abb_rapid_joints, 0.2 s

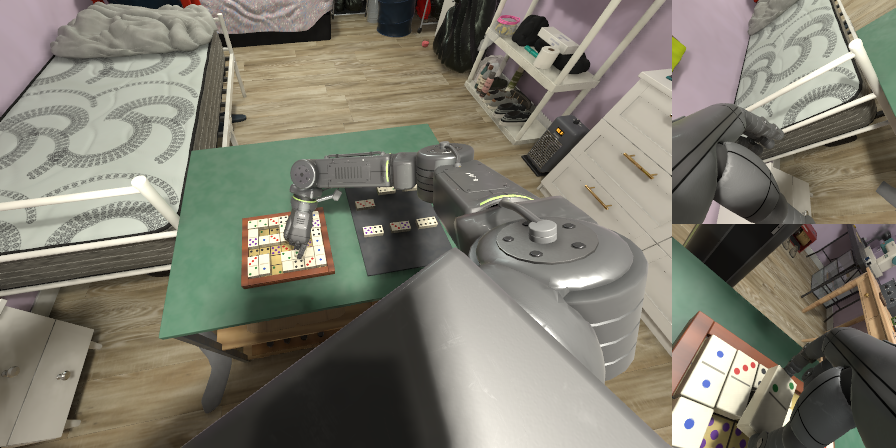R joints 53 41 -79 80 105 -73 -116, 441 -155 794, 12 14 -98, -76 65 0, 38, tips 13 5 104, 13 73 106, 6 38 53, -9 35 47, -19 35 42. L joints -55 89 75 126 80 -76 36, 434 364 1135, 0 0 -100, -100 0 0, 81, tips 13 10 103, 18 -89 104, 3 -90 105, -11 -90 102, -24 -88 86. Torso joints 760. Base. Head -35 57. Camera 111 -39 1417, 45 -31 -84, -57 -82 0
T_ROB_R: MoveAbsJ [52.7,41.1,-78.5,79.9,104.8,-72.8,-115.5], vmax, fine, tool0;
T_ROB_R: g_MoveTo 37.6;
T_ROB_R: Set_thumb [13.0,5.5,104.5];
T_ROB_R: Set_index [12.9,73.2,105.5];
T_ROB_R: Set_middle [5.6,38.3,52.6];
T_ROB_R: Set_ring [-8.8,35.2,46.8];
T_ROB_R: Set_little [-18.5,35.1,42.5];
T_ROB_L: MoveAbsJ [-55.3,88.9,74.7,125.5,79.6,-75.8,35.8], vmax, fine, tool0;
T_ROB_L: g_MoveTo 80.6;
T_ROB_L: Set_thumb [12.7,10.4,103.3];
T_ROB_L: Set_index [17.7,-89.0,104.2];
T_ROB_L: Set_middle [3.4,-89.5,105.2];
T_ROB_L: Set_ring [-10.5,-90.1,102.1];
T_ROB_L: Set_little [-23.7,-87.9,85.7];
Set_torso [759.9];
Set_base [0.0,0.0,0.0];
Set_head [-34.7,56.9];

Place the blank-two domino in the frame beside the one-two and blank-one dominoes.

T_ROB_R: MoveAbsJ [60.4,28.2,-89.6,69.3,109.5,-74.7,-123.4], vmax, fine, tool0;
T_ROB_R: g_MoveTo 22.5;
T_ROB_R: Set_thumb [13.5,18.4,104.6];
T_ROB_R: Set_index [13.3,60.6,104.7];
T_ROB_R: Set_middle [5.7,38.3,52.5];
T_ROB_R: Set_ring [-9.0,35.4,46.7];
T_ROB_R: Set_little [-18.2,35.1,42.9];
T_ROB_L: MoveAbsJ [-55.2,88.8,74.7,125.6,79.7,-75.8,35.8], vmax, fine, tool0;
Set_base [0.0,0.1,0.0];
